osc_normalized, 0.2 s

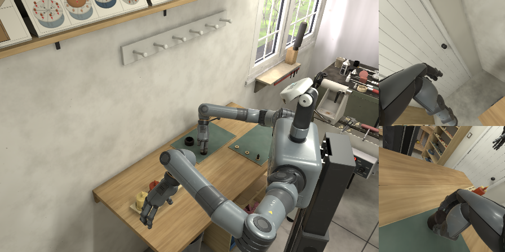R 473 -387 933, 1 0 -100, -13 99 -1, 34, tips 18 21 123, 26 72 125, 6 72 124, -14 43 57. L 509 339 1230, 0 -1 -100, -56 -83 0, 96, tips 17 13 122, 29 -106 123, 6 -107 125, -18 -107 121. Camera 237 1042 2169, 18 -78 -60, -97 -24 2

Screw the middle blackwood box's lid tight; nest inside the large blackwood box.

[-0.004, -0.001, -0.030, 0.010, 0.003, -0.339, 0.60, 0.000, 0.000, 0.000, 0.000, 0.000, 0.000, 0.000, 0.000, 0.000, 0.000, 0.000, 0.000, 0.001, -0.002, 0.000, 0.000, 0.000, -0.001, -1.00, 0.000, 0.000, 0.000, 0.000, 0.000, 0.000, 0.000, 0.000, 0.000, 0.000, 0.000, 0.000]
